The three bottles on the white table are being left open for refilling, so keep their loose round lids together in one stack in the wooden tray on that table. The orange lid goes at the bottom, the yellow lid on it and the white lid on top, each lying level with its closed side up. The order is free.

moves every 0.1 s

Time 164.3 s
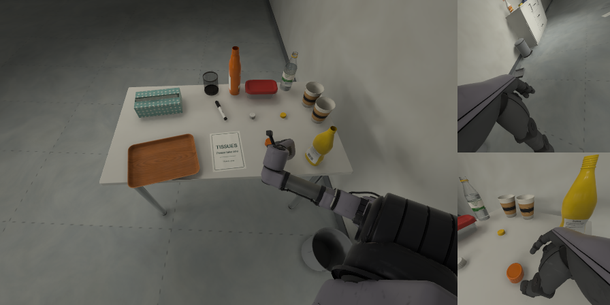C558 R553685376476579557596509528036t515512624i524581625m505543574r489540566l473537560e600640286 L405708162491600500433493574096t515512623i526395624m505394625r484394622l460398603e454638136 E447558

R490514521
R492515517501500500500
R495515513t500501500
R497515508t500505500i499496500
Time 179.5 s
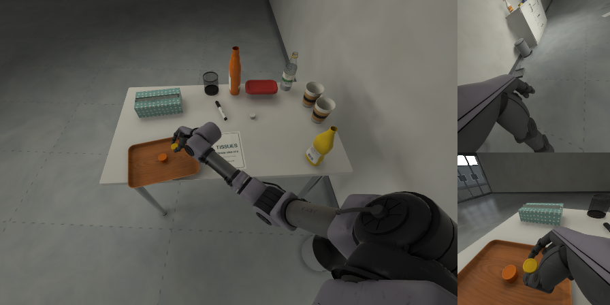C558 R444679370440576476474509596016t515524624i522565625m505545563r488543556l472540551e533644295 L405708162491600500433493574096t515512623i526395624m505394625r484394622l460398603e454638136 E447558

Rm500499502r500499502l500499501
Rm500499503r500499503l500499502
hold
hold
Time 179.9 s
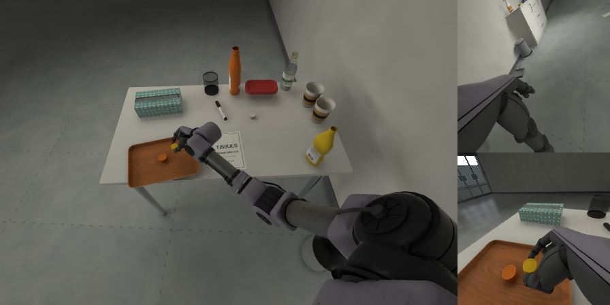C558 R444679370440576476474509596016t516524624i522565625m505544566r488542559l473539553e533644295 L405708162491600501433493574096t515512623i526395624m505394625r484394622l460398603e454638136 E447558

R487506496
R474511491
R467511488
R469511489
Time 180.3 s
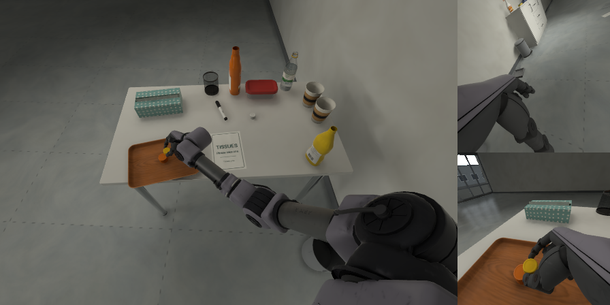C558 R434683366440576476474509596016t516524624i522565625m505544566r488542559l473539553e525642293 L405708162491600500433493574096t515512623i526395624m505394625r484394622l460398603e454638136 E447558

R478511493
R488511496
R495511498
R498511499t501504500i500497500m500500501
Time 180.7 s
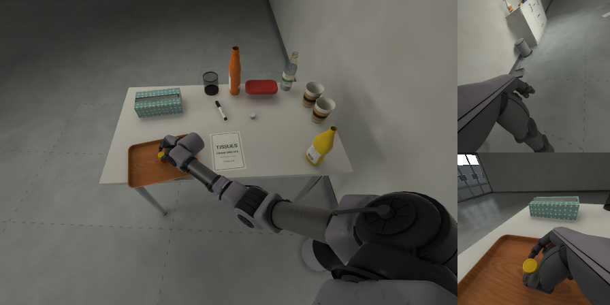C558 R428688364440576476474509596016t516524624i522565625m505544566r488542559l473539553e519639292 L405708162491600500433493574096t515512623i526395624m505394625r484394622l460398603e454638136 E447558

R500508500t500501500i500499500m500500501
Rt500499500i500500499m500500499
Ri500500499m500500499
R500500500t500499500i500501500
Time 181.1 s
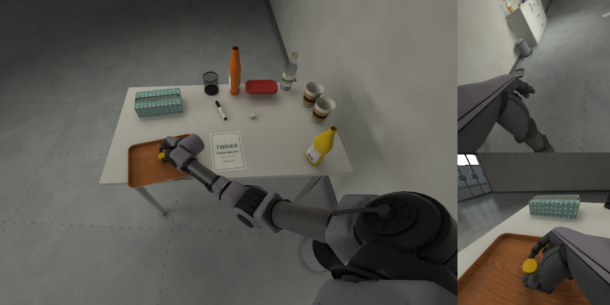C558 R429689364440576476474509596018t516522624i522566625m505544566r488542559l473539553e519639292 L405708162491600501433493574096t515512623i526395624m505394625r484394622l460398603e454638136 E447558

Rt500499500
Rt500497500i500503501
Rt500495500i501506500m500500503r500499502l500499502
Rt500496500i501507500m500499505r500499504l500499504
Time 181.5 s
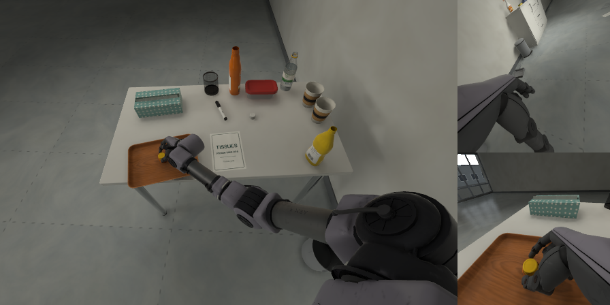C558 R428689364440576476474509596024t516519624i523571625m505544567r488541560l473539554e519639292 L405708162491600500433493574096t515512623i526395624m505394625r484394622l460398603e454638136 E447558

Rt499498500m500500506r500499505l500499504
Rm500500505r500499505l500499504
hold
Rm500500502
hold
Rm500500501
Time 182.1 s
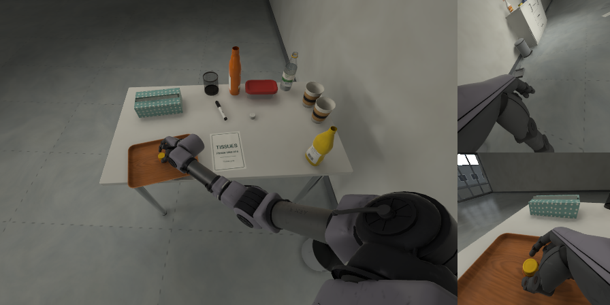C558 R428689364440576476474509596026t515518624i523575625m505544574r489540566l473537559e519639292 L405708162491600500433493574096t515512623i526395624m505394625r484394622l460398603e454638136 E447558

hold
hold
R505487502
R511474505t500499500i500502500
R521469509500503500500
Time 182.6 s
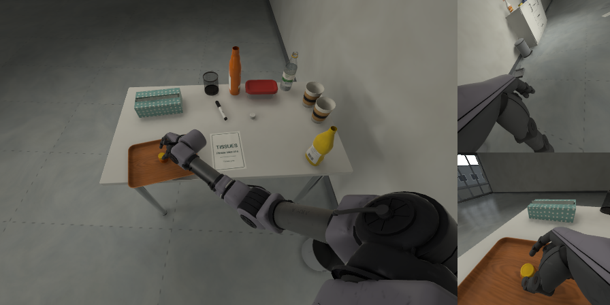C558 R432682366440576477475509596027t515517624i523575625m505544574r489540566l473537559e521640292 L405708162491600501433493574096t515512623i526395624m505394625r484394622l460398603e454638136 E447558

R530471512500506500500
R540480516500511500500
R547490520499515500500
R551496521499516500500
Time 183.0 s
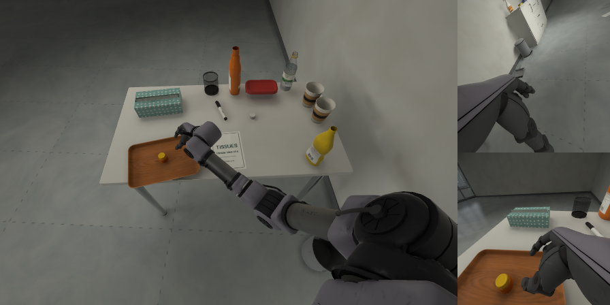C558 R450674374436576488493510599028t515517624i523576625m505544574r489540566l473537559e533645293 L405708162491600501433493574096t515512623i526395624m505394625r484394622l460398603e454638136 E447558

R551497522500515501500
R549499521500516500500
R550501522500518500500
R551502522500520500500
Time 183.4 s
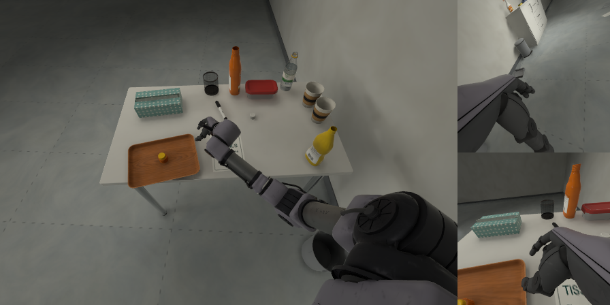C558 R469674382435576502514510598028t515517624i523576625m505544574r489540566l473537559e549648295 L405708162491600501433493574096t515512623i526395624m505394625r484394622l460398603e454638136 E447558

R550502521500520500500
R550503521500520500500
R550504521500519500500
R549504522500519500500
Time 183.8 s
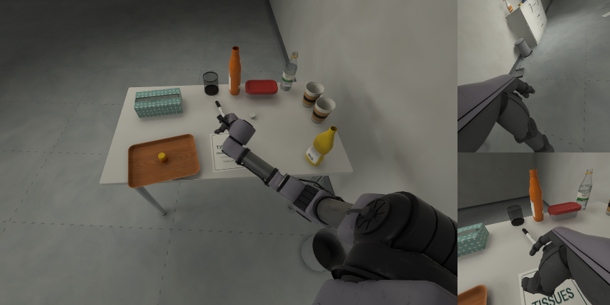C558 R491675392438576520542510590028t515517624i523576625m505544574r489540566l473537559e563647297 L405708162491600501433493574096t515512623i526395624m505394625r484394622l460398603e454638136 E447558

R550505522500521500500
R549506521500520499500
R548507521500519499500
R549508522500517500500
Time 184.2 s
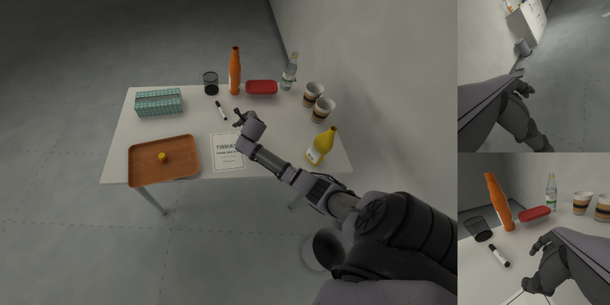C558 R515678404448576539569510572028t515517624i523576625m505544574r489540566l473537559e572644302 L405708162491600501433493574096t515512623i526395624m505394625r484394622l460398603e454638136 E447558

R550508522500515500500
R548509521500515500500
R545510520500515500500
R534508515500512499500
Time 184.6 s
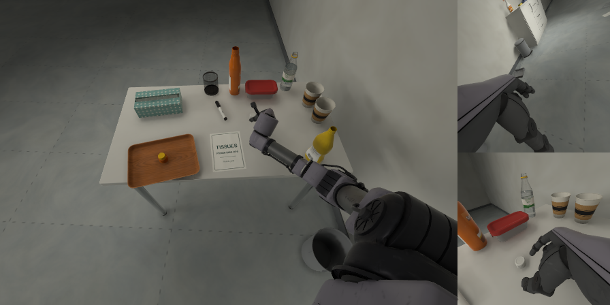C558 R535682413457576549582510556028t515517624i523576625m505544574r489540566l473537559e580639306 L405708162491600501433493574096t515512623i526395624m505394625r484394622l460398603e454638136 E447558

R523505510500509499500
R512503505
hold
R500500500
hold
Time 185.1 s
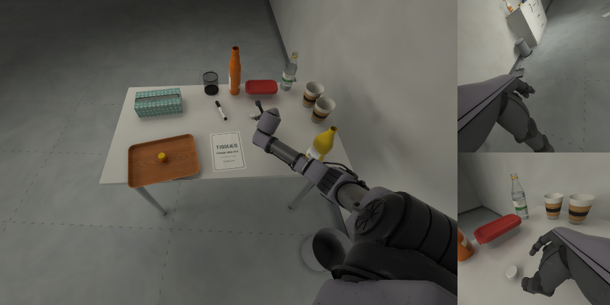C558 R540683415460576551585510551028t515517624i523576625m505544574r489540566l473537559e580638308 L405708162491600500433493574096t515512623i526395624m505394625r484394622l460398603e454638136 E447558

hold
hold
R494505508
R488511516501501500500
R484514519
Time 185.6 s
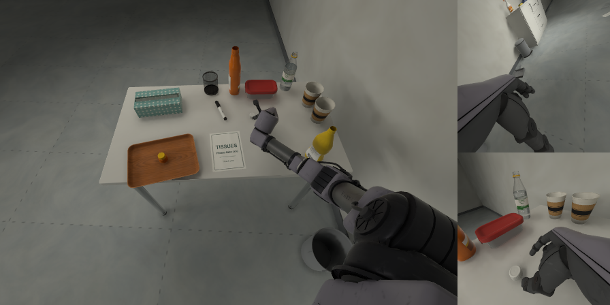C558 R538685418461576552586510551028t515517624i523576625m505544574r489540566l473537559e574638309 L405708162491600500433493574096t515512623i526395624m505394625r484394622l460398603e454638136 E447558

R485514517
R490515513
R493514509t500502500i500499500
R495514507t500505500i499496500
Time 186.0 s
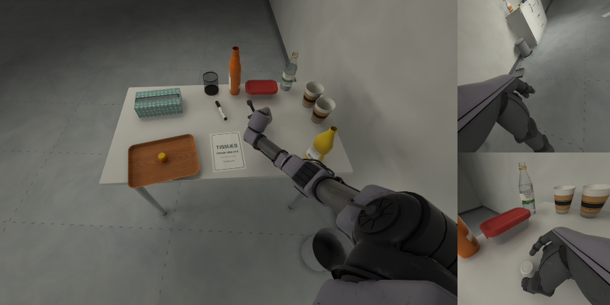C558 R533691424461576552586509550028t515517624i523576625m505544574r489540566l473537559e561638313 L405708162491600500433493574096t515512623i526395624m505394625r484394622l460398603e454638136 E447558

R496513505
R498508502t500504500i499496500
Rt500504500i499496500
Ri499496500
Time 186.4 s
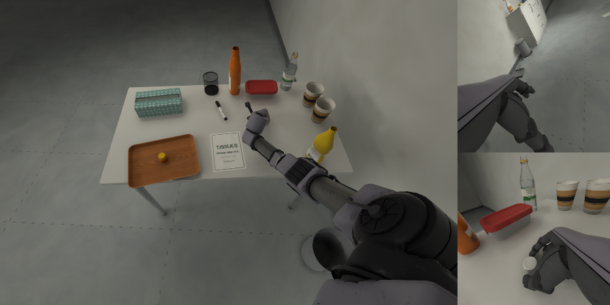C558 R532695426461576552586509550020t515522624i523571625m505544574r489540566l473537559e557637314 L405708162491600500433493574096t515512623i526395624m505394625r484394622l460398603e454638136 E447558

Rt500503500i500496500
Rt500503500i500496500
Rt500503500i500496500
Rt500504500i500498500
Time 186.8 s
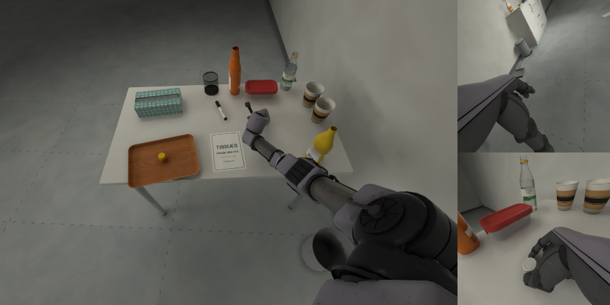C558 R532695426461576552586509550016t515525624i522567626m505544574r489540566l473537559e557637314 L405708162491600501433493574096t515512623i526395624m505394625r484394622l460398603e454638136 E447558

Rt501503499i500497499
R501498500t501507499i500493498m500500498r500501498l500501498
R503487497t501510498i499489497m500500497r500500497l500500497
R504475492500499500500t501510498m500500497
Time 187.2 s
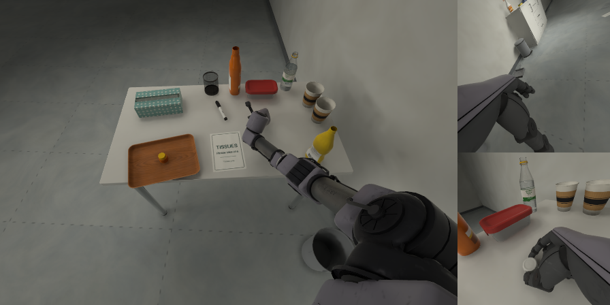C558 R532693425461576553586510550014t515526624i522566625m505544573r489540564l473538557e559637313 L405708162491600501433493574096t515512623i526395624m505394625r484394622l460398603e454638136 E447558

R498468485500496500500t501511497i499489497m500500497r500500497l500500498
R487468480500492500500i499489497m500500497r500500497l500500498
R472474477500488500500m500500497l500500498
R459483475500484500500m500500497r500500497l500500498
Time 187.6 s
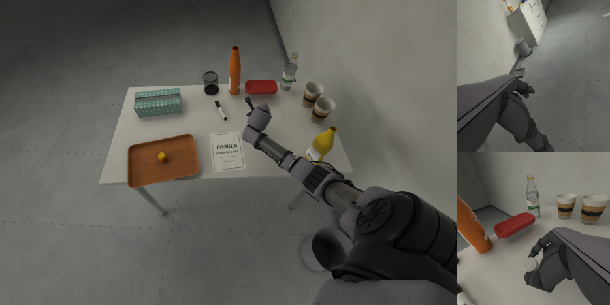C558 R527680417456576548580509559013t514527624i522566625m505544569r489540561l473538555e570639309 L405708162491600500433493574096t515512623i526395624m505394625r484394622l460398603e454638136 E447558

R453489473500483500500
R453492472499484500500t503511498m500500497r500501497l500501498
R455493474499482500500
R454493475500479500500m500500497r500501498l500501498
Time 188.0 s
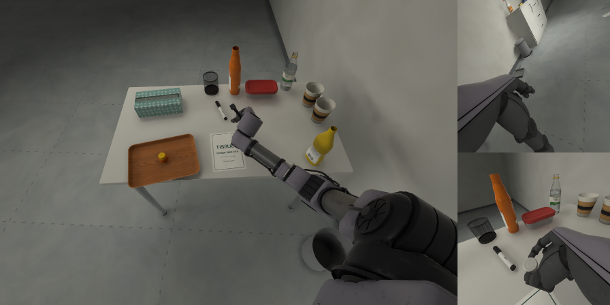C558 R506676405446576535563509577013t514527624i522566625m505544565r488541557l473538553e567643303 L405708162491600500433493574096t515512623i526395624m505394625r484394622l460398603e454638136 E447558

R454494475500479501500
R452495474500479501500
R453497474500480500500m500501499r500502499l500501499
R452497474500479500500
